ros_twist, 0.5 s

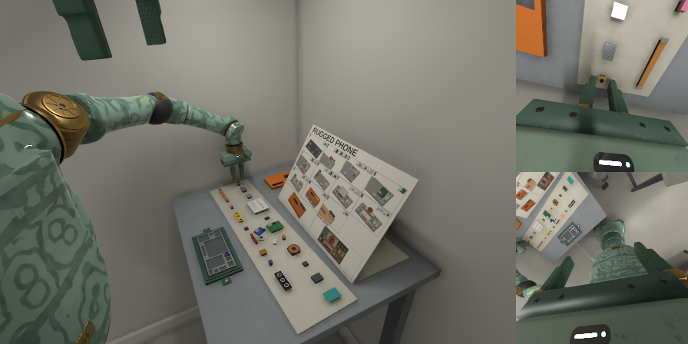R 344 55 598, 0 0 -100, 0 -100 0, 110. L 302 711 44, -1 -2 -100, -88 -48 1, 23. Base. Camera 479 -217 603, -9 86 -50, 100 5 -8

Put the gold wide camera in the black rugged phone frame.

right_twist: {linear: {x: 0.000, y: 0.000, z: 0.000}, angular: {x: 0.00, y: 0.00, z: 0.00}}
right_gripper: {position: 0.110}
left_twist: {linear: {x: 0.000, y: 0.001, z: -0.030}, angular: {x: 0.00, y: 0.00, z: 0.00}}
left_gripper: {position: 0.023}
cmd_vel: {linear: {x: 0.000, y: 0.000}, angular: {z: 0.000}}
